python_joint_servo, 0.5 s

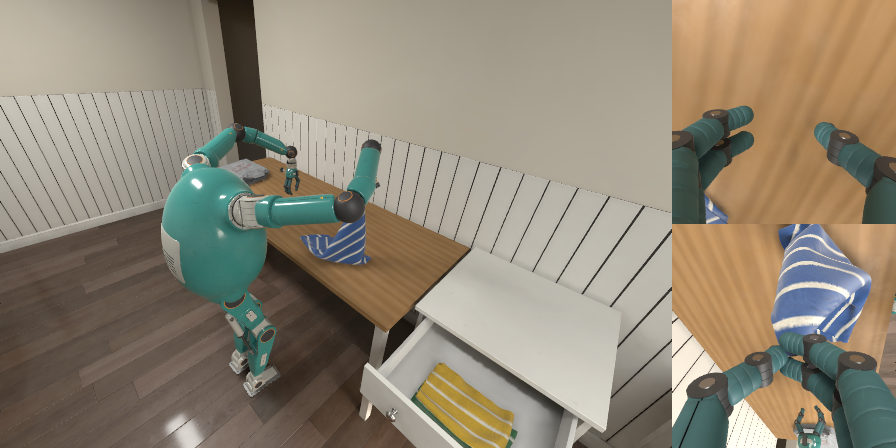R joints 88 89 -57 98 112 -86 -136, 469 -322 1156, 24 28 -93, -96 20 -19, 0, tips 0 -5 144, 12 5 146, -12 3 145. L joints 108 56 -115 78 -63 64 48, 546 258 943, 2 -1 -100, 96 26 1, 49, tips 0 34 145, 12 -32 147, -12 -33 147. Torso joints 487. Base. Camera -394 -988 1666, 62 58 -52, 70 -71 5
right.servo_j([1.532, 1.550, -0.988, 1.706, 1.959, -1.496, -2.373])
right.gripper.move(0.000)
right.move_thumb(0.000, -0.005, 0.144)
right.move_index(0.012, 0.005, 0.146)
right.move_middle(-0.012, 0.003, 0.145)
left.servo_j([1.879, 0.971, -2.004, 1.358, -1.092, 1.113, 0.836])
left.gripper.move(0.049)
left.move_thumb(0.000, 0.034, 0.145)
left.move_index(0.012, -0.032, 0.147)
left.move_middle(-0.012, -0.033, 0.147)
torso.move(0.487)
base.move(0.000, 0.000, 0.000)

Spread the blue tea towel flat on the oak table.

right.servo_j([1.588, 1.500, -1.024, 1.754, 1.942, -1.475, -2.275])
right.move_thumb(0.000, -0.002, 0.143)
right.move_index(0.012, 0.002, 0.145)
right.move_middle(-0.012, 0.001, 0.144)
left.servo_j([1.881, 0.972, -2.004, 1.359, -1.092, 1.113, 0.836])
left.move_middle(-0.012, -0.034, 0.147)
base.move(0.001, -0.033, 0.000)
